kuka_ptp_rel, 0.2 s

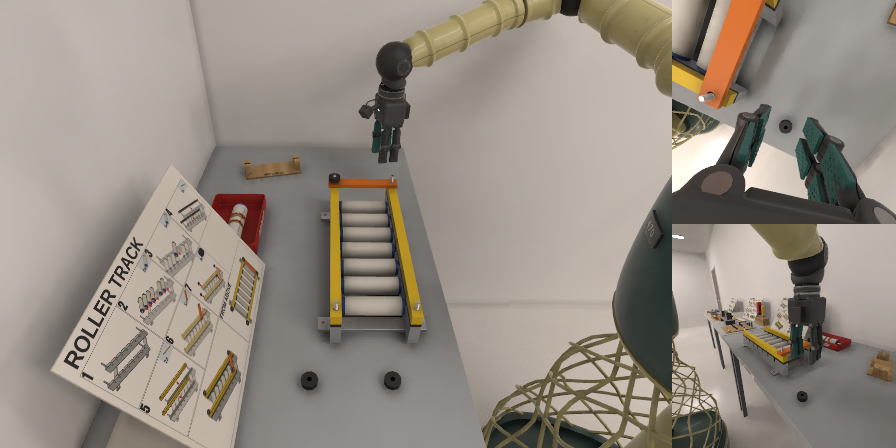R joints 110 63 58 110 -87 -74 10, 681 -378 126, 1 0 -100, 56 -83 1, 45. Torso joints 688. Base. Camera 466 578 665, 26 -73 -63, -93 -36 2

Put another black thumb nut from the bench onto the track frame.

PTP_REL {A1 -0.98, A2 1.71, A3 -0.66, A4 0.48, A5 -1.64, A6 0.64, A7 -20.46}
SET_torso({t1 -1.3})
